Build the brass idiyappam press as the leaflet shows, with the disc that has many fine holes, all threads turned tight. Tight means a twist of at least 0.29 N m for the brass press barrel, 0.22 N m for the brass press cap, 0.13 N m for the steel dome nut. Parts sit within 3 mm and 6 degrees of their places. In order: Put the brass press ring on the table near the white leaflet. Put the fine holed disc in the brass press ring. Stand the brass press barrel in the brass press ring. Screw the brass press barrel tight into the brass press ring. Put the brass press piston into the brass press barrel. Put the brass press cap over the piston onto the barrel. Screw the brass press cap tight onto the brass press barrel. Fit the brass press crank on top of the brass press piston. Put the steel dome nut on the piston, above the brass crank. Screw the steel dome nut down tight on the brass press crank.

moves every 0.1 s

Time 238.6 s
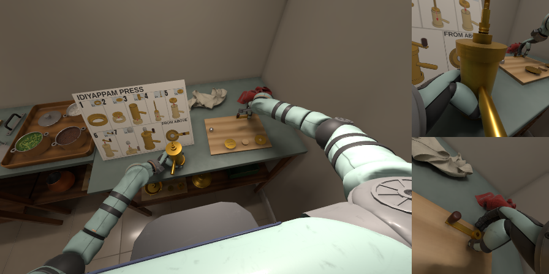C556 R558659395500600500515500599029t513519604i520560606m505560605e587586311 L472662330577563508510500400051t513491604i520430605m506425605e416621235 E487554

hold
hold
Rt500505500i500494500m500495500
hold
Ri500494500m500495500
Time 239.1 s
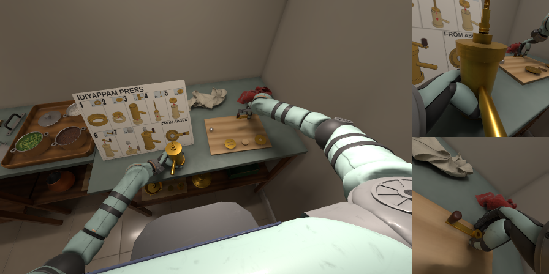C556 R558659395500600500515500599020t513522604i520555606m505556605e586586311 L472662330577563507510500400051t513491604i520430605m506425605e416621236 E487554

Rt500504500i500494500m500495500
Ri500494500m500495500
Rt500504500i500493500m500495500
Rt500499500i500493500m500499500
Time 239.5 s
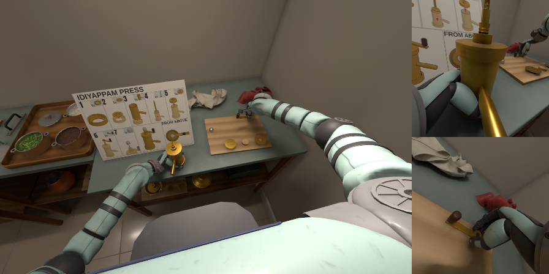C556 R558659395500600500515500599013t513525605i520548606m506552606e586586311 L472662330577563507510500400051t513491604i520430605m506425605e416621236 E487554

Ri500493499
R501499499t500505499i499497499m500497499
Rt501512497i499497498m500494498
hold
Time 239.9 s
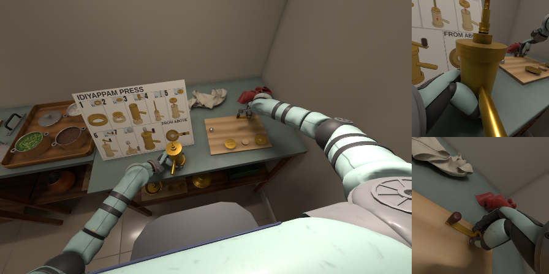C556 R558659395500600500515500599010t513525604i520545605m506551606e587586311 L472662330577563507510500400051t513491604i520430605m506425605e416621236 E487554

Rt501512496i499497498
Ri499496498m499494497
Rm499493497
Rt501511497
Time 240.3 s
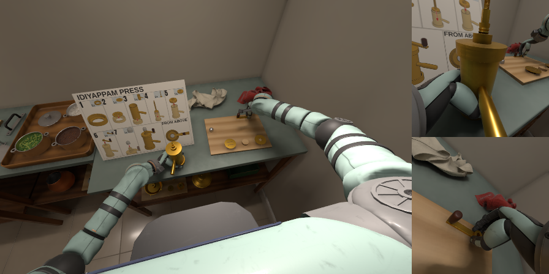C556 R558659395500600500515500599009t513526604i520546605m505551606e587586311 L472662330577563507510500400051t513491604i520430605m506425605e416621236 E487554

hold
hold
Lt498487499i500503501m499506500
Lt500501500i500501500m500501500
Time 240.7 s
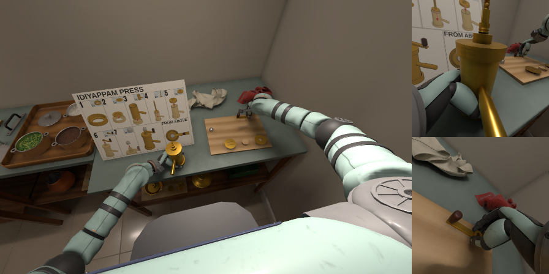C556 R558659395500600500515500599009t513526604i520546605m505551606e587586311 L472662330577563507510500400052t513492604i520430605m506424605e416621235 E487554

Li500499500m500499500
Lt500501500i500498500m500498500
Lt499500500i500497500m500497500
Lt499501500i500497500m499497500
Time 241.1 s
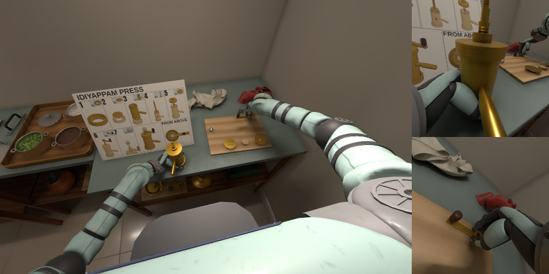C556 R558659395500600500515500599009t513526604i520546605m505551606e586586311 L472662330576564508510500400058t514495604i520427605m507423605e416621235 E487554

Lt499509500i500492500m499490500
Lt499515499i499485499m498484500
Lt499515498i499483497m498483499
Lt500508499i499490498m497487499
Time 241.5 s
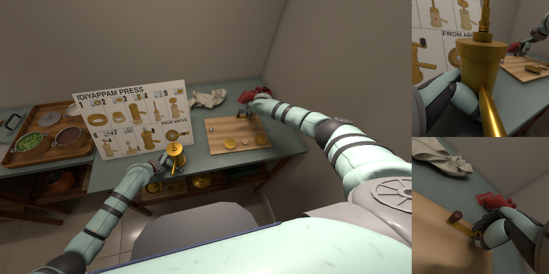C556 R558659395500600500515500599009t513526604i520546605m505551606e586586311 L472662330576564508510500400081t513509603i520410604m507408605e416621235 E487554

Lt500502500i500498500m497492499
Li500503501
Lm497499500
Lt500497501m498506501
Lt500493502i500503501m499510502
